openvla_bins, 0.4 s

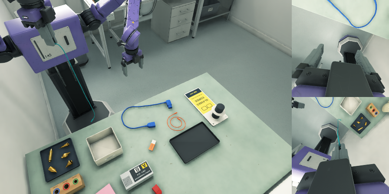R -328 -194 608, 0 62 78, -22 76 -61, 5. L -71 -153 981, 0 62 78, -80 47 -38, 94. Base. Camera 921, 0 -62 -78

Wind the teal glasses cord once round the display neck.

128 128 128 128 128 128 0 128 128 128 128 128 128 255 130 128 130
